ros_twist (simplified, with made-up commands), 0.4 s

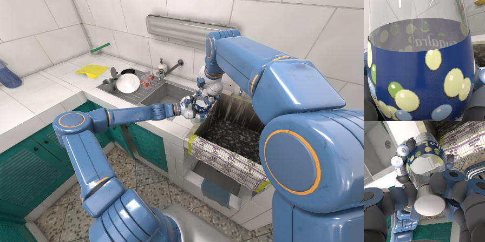R 504 202 1243, 33 22 -92, -46 -81 -36, 15, tips 0 -18 106, 17 14 106, -18 26 109. L 545 216 1135, 66 -75 3, -68 -61 -41, 63, tips 0 43 116, 16 -42 117, -14 -42 117. Camera 49 41 1579, 59 35 -73, 52 -86 0

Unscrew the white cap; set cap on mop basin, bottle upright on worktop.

right_twist: {linear: {x: 0.001, y: 0.000, z: 0.001}, angular: {x: -0.11, y: -0.08, z: 0.32}}
right_gripper: {position: 0.001}
right_thumb: {thumb_x: 0.000, thumb_y: 0.000, thumb_z: 0.000}
right_index: {index_x: -0.003, index_y: -0.001, index_z: 0.002}
right_middle: {middle_x: 0.002, middle_y: -0.001, middle_z: -0.002}
left_twist: {linear: {x: 0.000, y: 0.000, z: 0.000}, angular: {x: 0.00, y: 0.00, z: 0.00}}
left_gripper: {position: 0.048}
left_thumb: {thumb_x: 0.000, thumb_y: 0.000, thumb_z: 0.000}
left_index: {index_x: 0.000, index_y: 0.000, index_z: 0.000}
left_middle: {middle_x: 0.000, middle_y: 0.000, middle_z: 0.000}
